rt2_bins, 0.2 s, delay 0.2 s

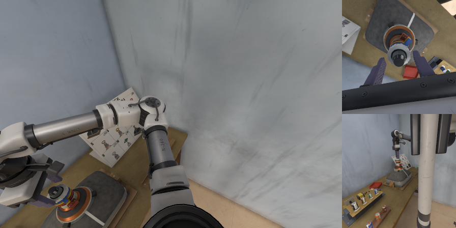R 301 404 296, 1 0 -100, -85 -53 -1, 60. Base. Head 13 41. Camera 252 19 728, 73 17 -66, 23 -97 0

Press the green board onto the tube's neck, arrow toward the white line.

0 147 122 137 128 128 106 80 128 128 128 128 128
